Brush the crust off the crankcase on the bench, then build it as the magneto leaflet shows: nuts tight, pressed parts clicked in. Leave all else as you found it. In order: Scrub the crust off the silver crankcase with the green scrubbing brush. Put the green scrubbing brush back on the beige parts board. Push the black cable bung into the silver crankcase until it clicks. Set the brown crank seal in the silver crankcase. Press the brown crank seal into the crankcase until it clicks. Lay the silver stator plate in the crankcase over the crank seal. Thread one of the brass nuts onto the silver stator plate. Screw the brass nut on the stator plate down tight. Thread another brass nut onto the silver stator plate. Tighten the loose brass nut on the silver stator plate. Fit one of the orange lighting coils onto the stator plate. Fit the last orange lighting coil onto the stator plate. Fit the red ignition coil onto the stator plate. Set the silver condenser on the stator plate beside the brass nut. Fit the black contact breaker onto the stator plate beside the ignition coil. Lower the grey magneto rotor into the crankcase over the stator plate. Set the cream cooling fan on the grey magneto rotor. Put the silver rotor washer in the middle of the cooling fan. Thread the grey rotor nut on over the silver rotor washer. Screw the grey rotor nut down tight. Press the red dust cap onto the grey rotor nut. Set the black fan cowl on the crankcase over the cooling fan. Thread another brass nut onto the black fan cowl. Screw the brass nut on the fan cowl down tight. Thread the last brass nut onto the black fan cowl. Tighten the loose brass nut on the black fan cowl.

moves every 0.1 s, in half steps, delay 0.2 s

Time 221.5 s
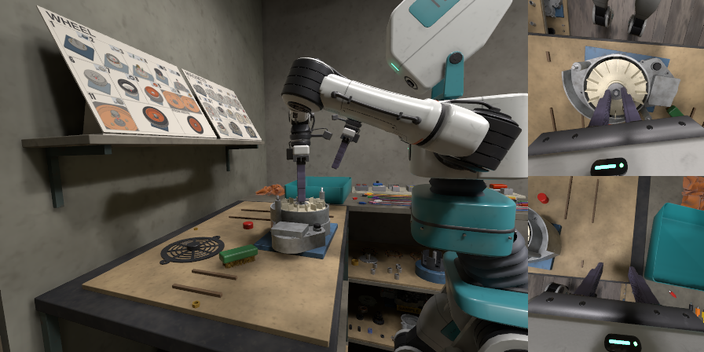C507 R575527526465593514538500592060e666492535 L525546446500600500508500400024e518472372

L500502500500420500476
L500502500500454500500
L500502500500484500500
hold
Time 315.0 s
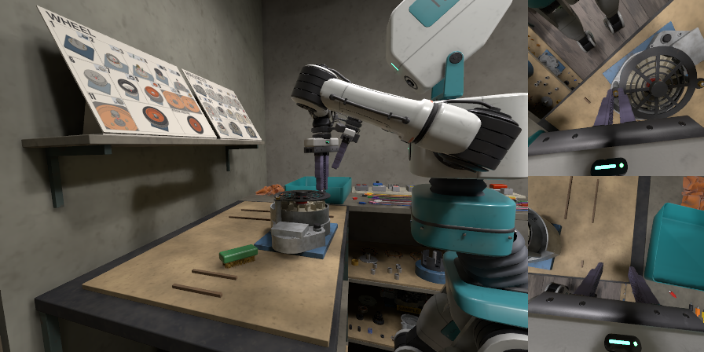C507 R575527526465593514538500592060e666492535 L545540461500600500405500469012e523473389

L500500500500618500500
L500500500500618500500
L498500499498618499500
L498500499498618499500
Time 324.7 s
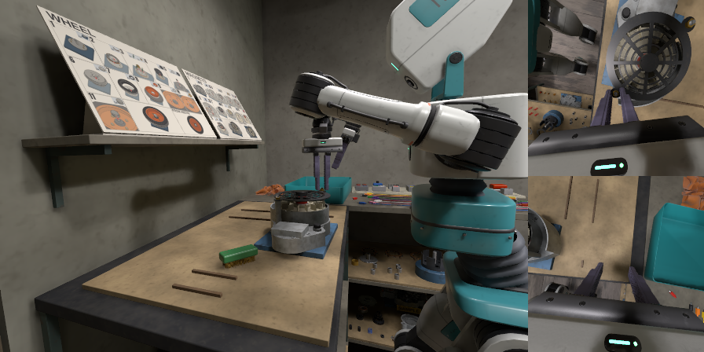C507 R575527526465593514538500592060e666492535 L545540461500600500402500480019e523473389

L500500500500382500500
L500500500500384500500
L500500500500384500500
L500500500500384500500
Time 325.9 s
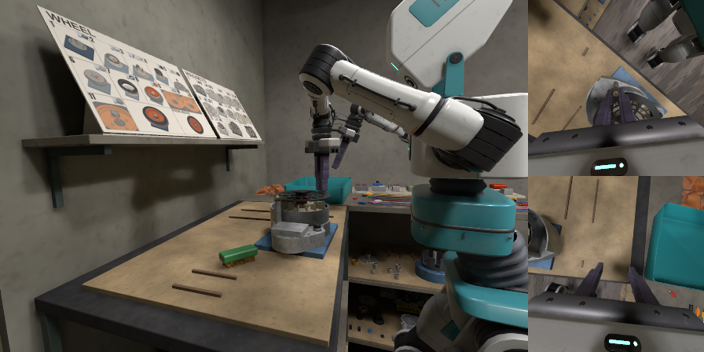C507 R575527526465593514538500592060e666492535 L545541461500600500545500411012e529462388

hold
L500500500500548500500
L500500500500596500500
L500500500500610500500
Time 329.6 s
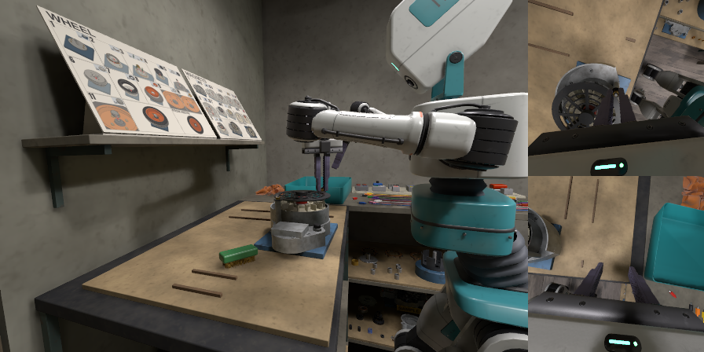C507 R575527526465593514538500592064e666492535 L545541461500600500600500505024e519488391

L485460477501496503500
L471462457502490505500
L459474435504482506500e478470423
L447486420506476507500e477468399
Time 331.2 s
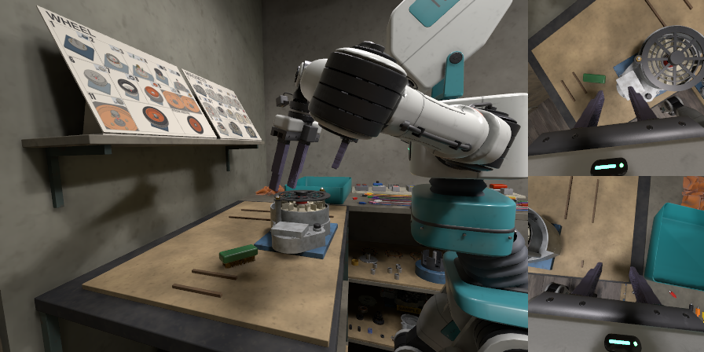C507 R575527526465593514538500592064e666492535 L501528397473594522567502574064e523490315

L467496451504490501500
L481498471502494501500
L490498488
L497500497
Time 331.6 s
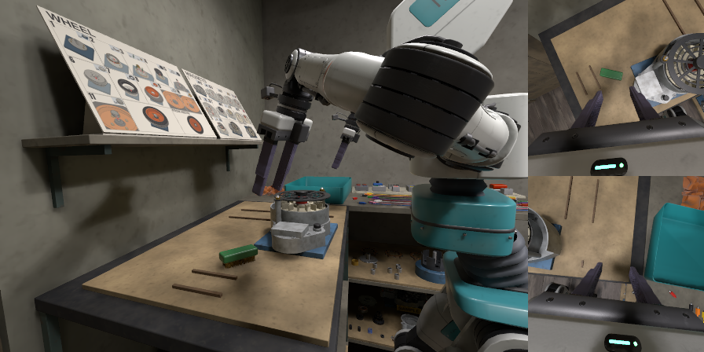C507 R575527526465593514538500592064e666492535 L495527388471593523562500579064e530493305

hold
hold
hold
hold
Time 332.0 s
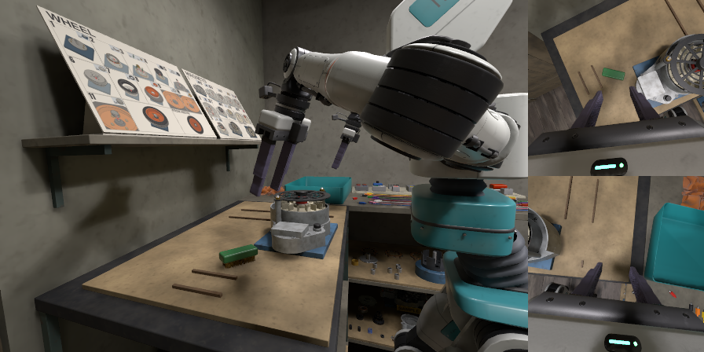C507 R575527526465593514538500592064e666492535 L495527388470593523562500579064e530494305

hold
hold
hold
hold
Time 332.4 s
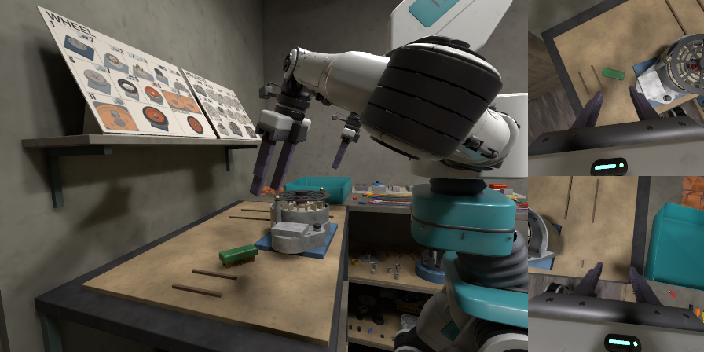C507 R575527526465593514538500592064e666492535 L495527388470593523562500579064e530494305

done
